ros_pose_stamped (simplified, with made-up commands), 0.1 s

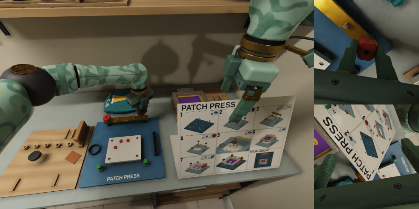R 396 -186 325, 0 0 -100, -99 17 0, 110. L 560 84 92, 0 0 -100, 64 -77 0, 29. Base. Camera 150 2 550, 71 1 -71, 2 -100 0
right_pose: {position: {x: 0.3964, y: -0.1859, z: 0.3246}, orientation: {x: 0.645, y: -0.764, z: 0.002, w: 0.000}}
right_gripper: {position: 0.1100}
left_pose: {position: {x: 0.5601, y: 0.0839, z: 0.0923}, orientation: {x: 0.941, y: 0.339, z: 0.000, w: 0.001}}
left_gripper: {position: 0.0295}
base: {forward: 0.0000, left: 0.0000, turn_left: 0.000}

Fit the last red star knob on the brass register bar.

right_pose: {position: {x: 0.3964, y: -0.1859, z: 0.3247}, orientation: {x: 0.645, y: -0.764, z: 0.002, w: 0.000}}
left_pose: {position: {x: 0.5586, y: 0.0796, z: 0.0897}, orientation: {x: 0.941, y: 0.339, z: 0.006, w: -0.002}}
left_gripper: {position: 0.0196}
